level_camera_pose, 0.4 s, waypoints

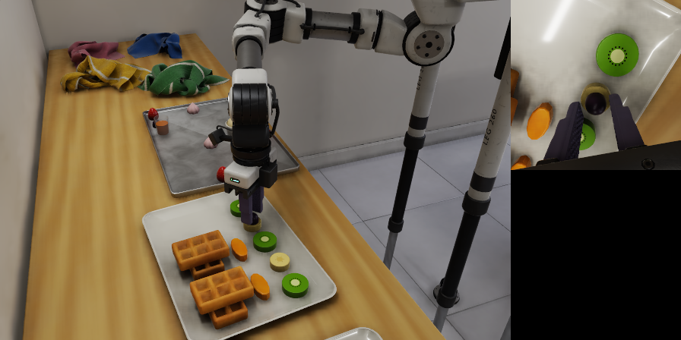R -16 541 681, -1 100 0, 48 0 88, 30. Base. Camera 583, -1 55 84, 100 2 0
R496635420499600500548500588030 B500500500

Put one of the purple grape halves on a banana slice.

R485623438499600500539500592030
